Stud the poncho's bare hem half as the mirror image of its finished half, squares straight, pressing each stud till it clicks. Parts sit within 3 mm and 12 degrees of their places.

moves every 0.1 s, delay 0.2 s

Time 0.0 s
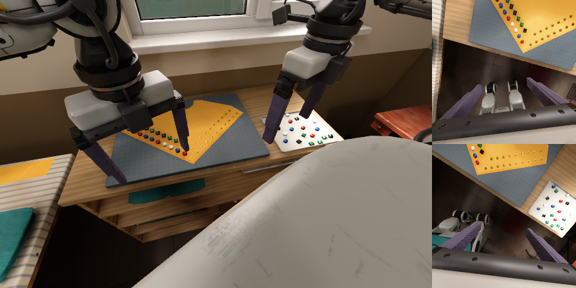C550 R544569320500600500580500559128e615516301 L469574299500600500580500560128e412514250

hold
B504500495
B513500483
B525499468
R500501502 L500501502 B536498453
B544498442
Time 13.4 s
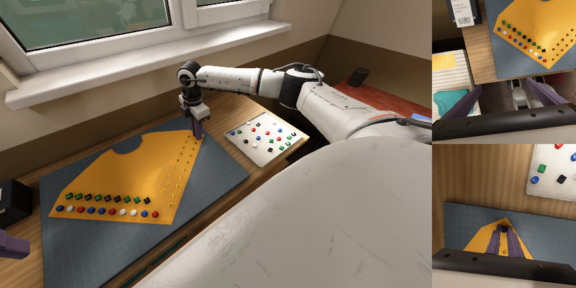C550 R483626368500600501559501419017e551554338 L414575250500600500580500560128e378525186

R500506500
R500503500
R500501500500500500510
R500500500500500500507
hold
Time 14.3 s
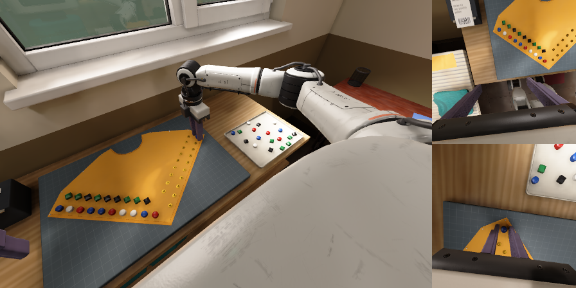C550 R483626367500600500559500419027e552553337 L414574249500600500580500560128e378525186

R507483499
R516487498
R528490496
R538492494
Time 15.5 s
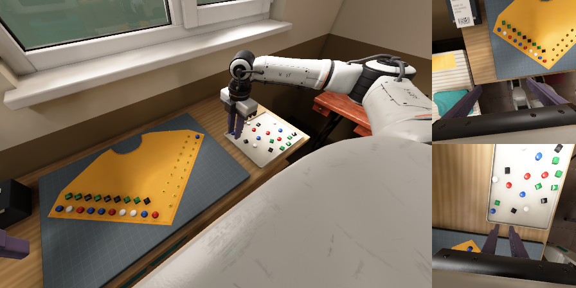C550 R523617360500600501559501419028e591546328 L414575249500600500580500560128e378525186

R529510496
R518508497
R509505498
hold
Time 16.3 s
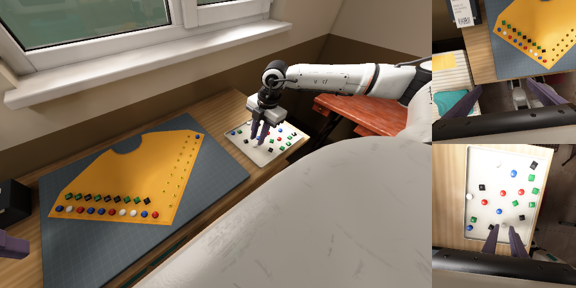C550 R542622357500600500559500419028e605542318 L414575249500600500580500560128e378525186

R500518500
R500512500
R500507500
R500504500
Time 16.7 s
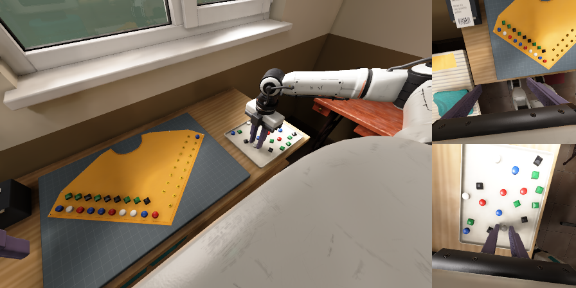C550 R542628357500600500559500419028e604543318 L414575249500600500580500560128e378525185

R500502500
hold
hold
R500500500500500500472
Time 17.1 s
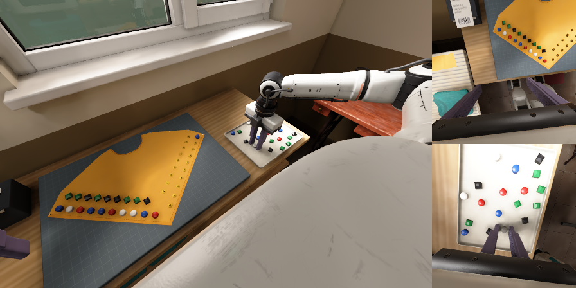C550 R542630357500600500559500419028e604543319 L414575249500600500580500560128e378525186

hold
hold
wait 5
R500492500
R498483500
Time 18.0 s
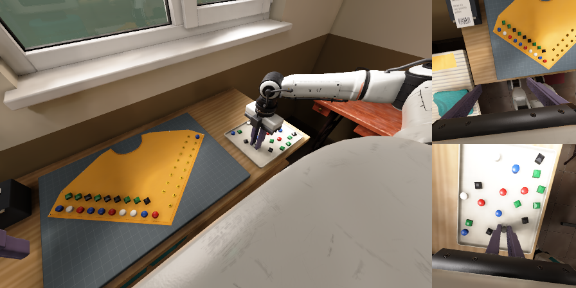C550 R542630357500600500559500419016e604543319 L414575249500600500580500560128e378525186

R492478500
R485477500
R472477501
R461480501e474503520
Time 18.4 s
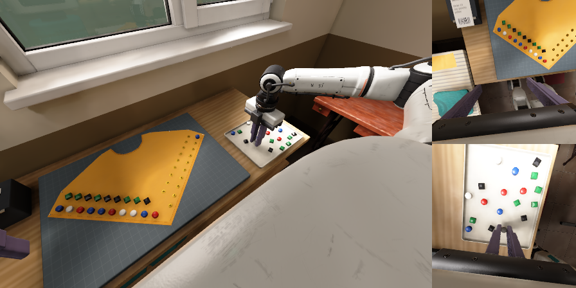C550 R541624357500600501559500419016e604543319 L414575249500600500580500560128e378525186

R453487502e464505524
R449494502
R447499502
R447499502
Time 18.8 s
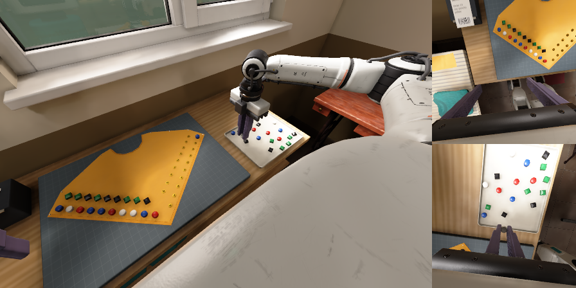C550 R525615358500600500559500419016e593544327 L414575249500600500580500560128e378525186

R448500502
R449501502
R453502502
R460502501
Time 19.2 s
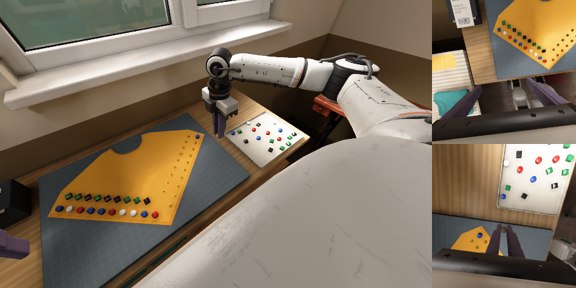C550 R502615359501600500559499419016e573548335 L414575249500600500580500560128e378525186

R471503501
R481503501
R491502500
hold
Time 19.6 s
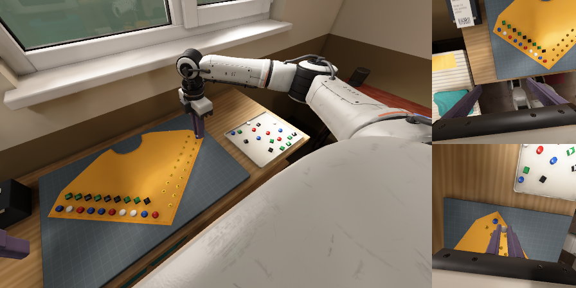C550 R485616360501600500559499419016e556550338 L414575249500600500580500560128e379525186

R500500500
hold
R500502500
R498512498
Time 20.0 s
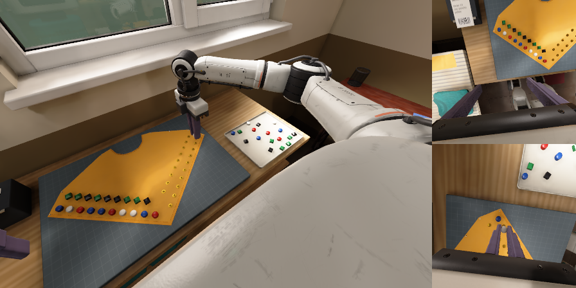C550 R482617360500600500559500419016e554550338 L414575249500600500580500560128e378525186

R496521496
R497520498
R499514500
R500511499
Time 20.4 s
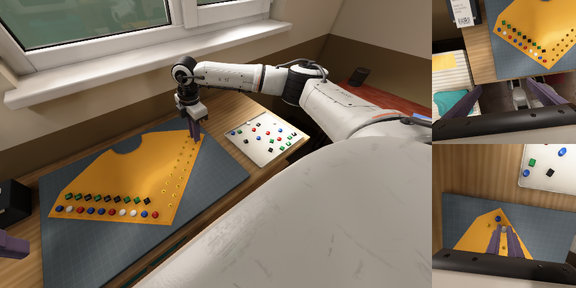C550 R481622359501600500559500419016e553552337 L414575249500600500580500560128e378525186

R500510499
R500511500
R501516499
R501517499
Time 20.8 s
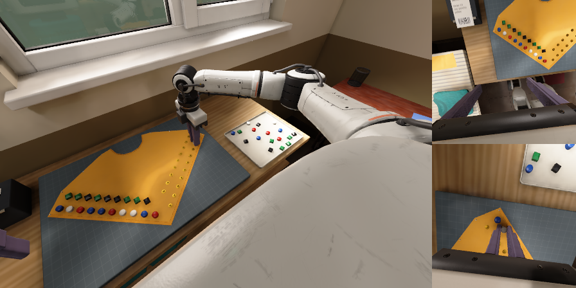C550 R481626359500600500559500419016e552554337 L414575249500600500580500560128e378525186

hold
L499501502
hold
R500515499
R500511499
